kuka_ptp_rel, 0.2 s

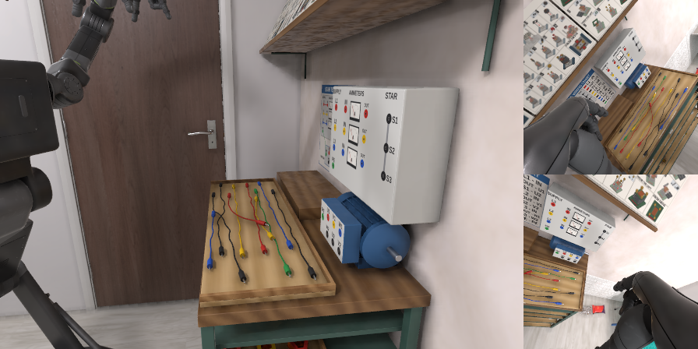R joints 126 18 -73 83 -93 107 -116, 433 -39 552, 0 0 -100, 100 0 0, 72, tips 15 -12 123, 15 106 124, 6 44 75, -10 40 66, -22 39 60. L joints 15 132 34 95 128 -91 26, 288 329 609, 0 0 -100, -100 0 0, 72, tips 15 12 123, 15 -106 124, 6 -44 75, -10 -40 66, -22 -39 60. Torso joints 369. Base. Camera 898 -582 418, -28 92 -28, 96 28 -1

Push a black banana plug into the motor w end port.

R: PTP_REL {A1 0.02, A2 -0.13, A3 -0.02, A4 -0.08, A5 -0.01, A6 0.01, A7 0.03}
L: PTP_REL {A1 0.67, A2 -1.74, A3 -1.13, A4 1.01, A5 -1.95, A6 0.20, A7 -1.03}
